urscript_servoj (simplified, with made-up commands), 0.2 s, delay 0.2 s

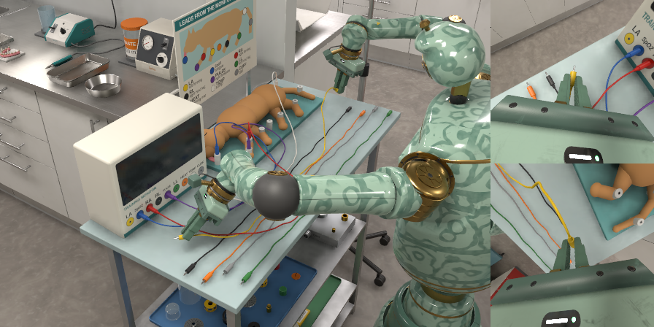R joints 120 62 -108 101 -113 96 -64, 516 -344 134, 17 5 -98, 94 -30 15, 10. L joints 121 52 -131 105 -154 97 -104, 550 428 70, 36 58 -73, 75 -65 -15, 9. Torso joints 311. Base. Camera -141 1184 1003, 46 -67 -58, -83 -55 -2
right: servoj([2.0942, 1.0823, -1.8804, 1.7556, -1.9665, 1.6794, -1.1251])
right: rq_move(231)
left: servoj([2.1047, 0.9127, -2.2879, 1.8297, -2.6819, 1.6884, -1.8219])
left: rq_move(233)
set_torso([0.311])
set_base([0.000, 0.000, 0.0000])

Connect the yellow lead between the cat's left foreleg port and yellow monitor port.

right: servoj([1.9490, 1.1117, -1.7137, 1.7922, -1.7959, 1.4117, -0.8837])
right: rq_move(254)
left: servoj([2.1156, 0.9811, -2.2899, 1.8116, -2.6743, 1.4643, -2.0289])
left: rq_move(254)
set_base([0.000, 0.000, -0.0001])
